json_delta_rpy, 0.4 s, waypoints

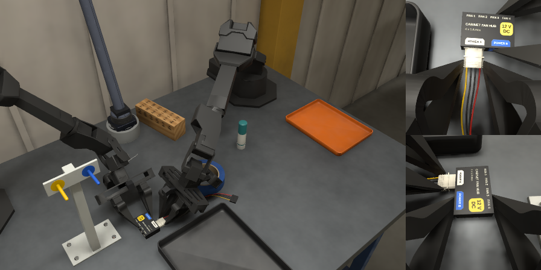R 326 -125 13, 75 0 -66, 1 -100 2, 39. L 362 -77 16, -2 -55 -84, -100 0 3, 22. Camera 866 -344 777, -60 45 -66, 60 80 0

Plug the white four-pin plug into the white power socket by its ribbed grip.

{"right": {"position": {"x": 0.0, "y": -0.8, "z": -0.7}, "rotation": {"roll": 0.1, "pitch": 0.1, "yaw": -0.2}, "grip": 0.44}, "left": {"position": {"x": 0.1, "y": -1.9, "z": -0.7}, "rotation": {"roll": 0.1, "pitch": 0.0, "yaw": 0.0}, "grip": 0.18}}
